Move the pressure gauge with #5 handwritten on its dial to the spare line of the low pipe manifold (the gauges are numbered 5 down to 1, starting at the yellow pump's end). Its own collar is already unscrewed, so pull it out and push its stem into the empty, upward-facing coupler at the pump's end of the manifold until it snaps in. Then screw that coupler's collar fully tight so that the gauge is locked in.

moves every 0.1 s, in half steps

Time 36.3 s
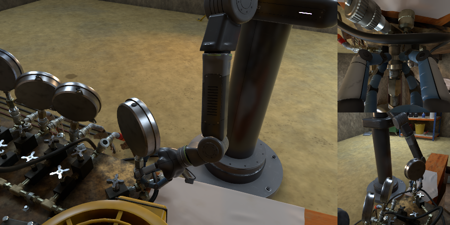C537 R483659385421560515446444438027t500482642i522503643m508525646r482489643e539541417

hold
hold
hold
R487494501498502505500
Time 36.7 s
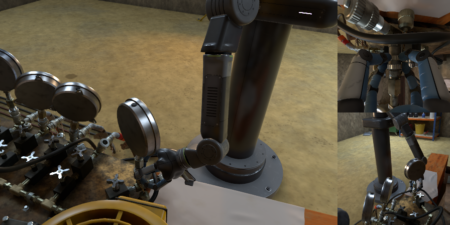C537 R483659385422560517443444439026t500482642i522503643m508525645r482489643e539541417

hold
hold
R500500500500500500500
hold
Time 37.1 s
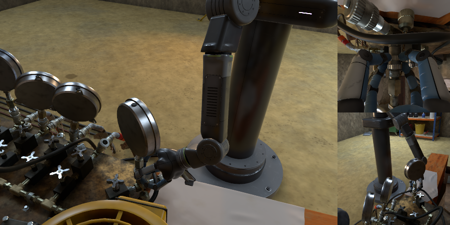C537 R483659385422560517443444439026t500483642i522503643m509525645r482490643e539541417

hold
hold
Rt500520489i466497479m493462476r531508479
Rt500513493i473497485m493468482r525508484
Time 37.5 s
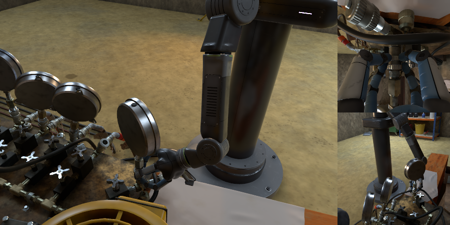C537 R483660385422561517443445439025t500484642i522504644m509525645r482490643e539541417

Rt500497501i493497497m493488494r506508496
Rt500482504i512497502m494507500r486507502
Rt500479504i516497503m493513501r481508503
Rt500479504i519496504m493514502r479509504
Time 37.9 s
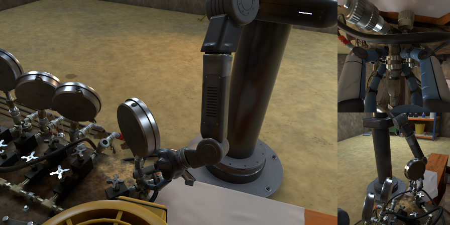C537 R483659385422560517443444439049t500466646i531501646m505532646r469496645e539541417

Rt500492501i511498502m492512501r483508502
Ri503499501m493509501r494504501
Rt500499500i502500500m497504500r498501500
R511494496499502503500m501501500
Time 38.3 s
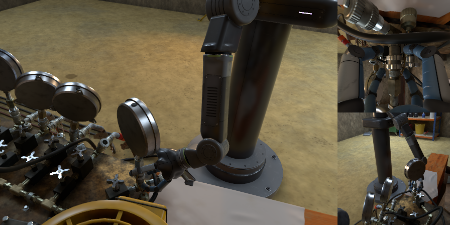C537 R483659385422560517443444439064t500461647i538500647m498541647r459501647e539541417

R526484492498502505500t500498500i503500500
R554470490499498503500t500493500i507500500m502505500r494500500
R581458489499494498500t500488500i512500500m501511500r489500500
R597444496500486491500t500484500i517500500m500516500r484500500
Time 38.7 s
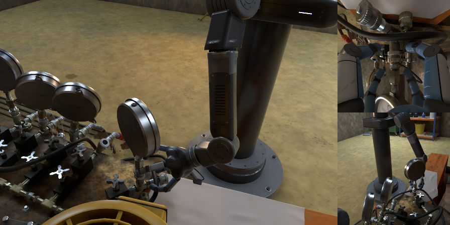C537 R489656384421559517445443439075t500455647i544500647m500545647r455500647e539537415

R599434504498480485500t500482500i519500500m500518500r482500500
R596424515499474478500
R594418520498472476500t500493500e445376492
R589420523500470475500e452384500
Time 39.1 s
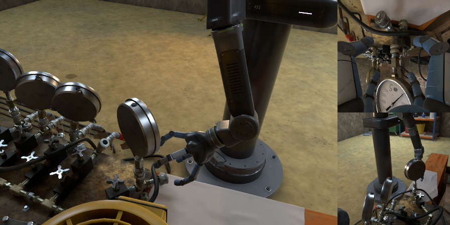C537 R506644385427568505448448433109t500437647i562500647m500562647r438500647e531520411

R578430520499474478500
R557446516500480484500
R535468510
hold
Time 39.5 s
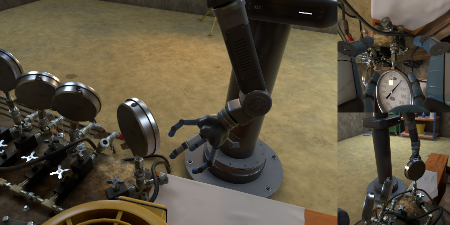C537 R515636387432574497451452427110t500437647i563500647m500563647r438500647e527507411

R508496502501498497500
hold
hold
hold
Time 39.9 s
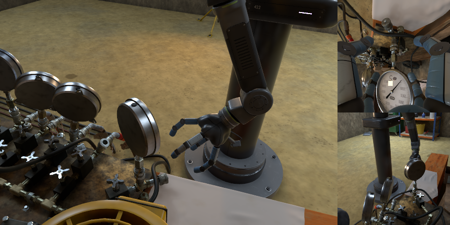C537 R515636387433574497451453427110t500437647i563500647m500563647r438500647e527506411

hold
hold
hold
hold
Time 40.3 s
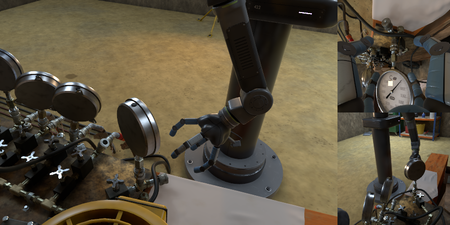C537 R515636387433574497451453427110t500437647i563500647m500563647r438500647e527506411

hold
hold
hold
hold
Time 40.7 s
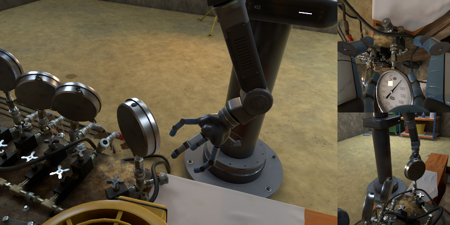C537 R515636387433574497451453427110t500437647i563500647m500563647r438500647e527506411

done
